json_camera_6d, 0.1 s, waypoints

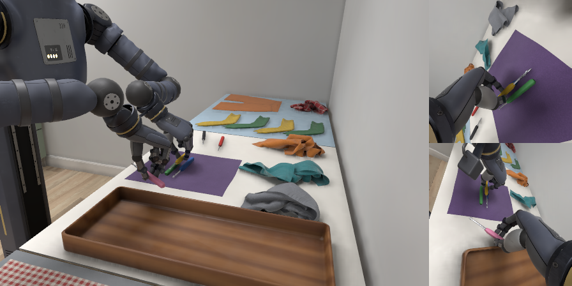R -152 70 742, -3 94 35, 71 -22 67, 8, tips 15 35 125, 23 58 125, 6 57 126, -10 42 56, -22 41 51. L -99 38 954, 7 78 63, -95 -14 27, 1, tips 15 -36 124, 16 -59 126, 6 -44 66, -10 -42 59, -21 -41 54. Base. Camera 401, 4 -94 -34
{"right": {"position": [-0.152, 0.070, 0.742], "rotation": [-0.704, -0.269, 0.658, 0.710, -0.221, 0.669], "gripper": 0.008, "thumb": [0.015, 0.035, 0.125], "index": [0.023, 0.058, 0.125], "middle": [0.006, 0.057, 0.126], "ring": [-0.010, 0.042, 0.056], "little": [-0.022, 0.041, 0.051]}, "left": {"position": [-0.099, 0.038, 0.954], "rotation": [-0.299, 0.615, -0.730, -0.952, -0.137, 0.275], "gripper": 0.001, "thumb": [0.015, -0.036, 0.124], "index": [0.016, -0.059, 0.126], "middle": [0.006, -0.044, 0.066], "ring": [-0.010, -0.042, 0.059], "little": [-0.021, -0.041, 0.054]}, "base": [0.000, 0.000, 0.000]}

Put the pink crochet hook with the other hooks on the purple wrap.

{"right": {"position": [-0.150, 0.070, 0.738], "rotation": [-0.696, -0.270, 0.665, 0.717, -0.217, 0.662], "gripper": 0.000, "thumb": [0.016, 0.048, 0.121], "index": [0.022, 0.052, 0.123], "middle": [0.006, 0.050, 0.123], "ring": [-0.010, 0.041, 0.057], "little": [-0.021, 0.041, 0.052]}, "left": {"position": [-0.100, 0.042, 0.954], "rotation": [-0.299, 0.614, -0.731, -0.952, -0.136, 0.275], "gripper": 0.000, "thumb": [0.016, -0.041, 0.123], "index": [0.017, -0.054, 0.125], "middle": [0.007, -0.044, 0.066], "ring": [-0.010, -0.042, 0.059], "little": [-0.021, -0.041, 0.053]}, "base": [0.000, 0.000, 0.001]}
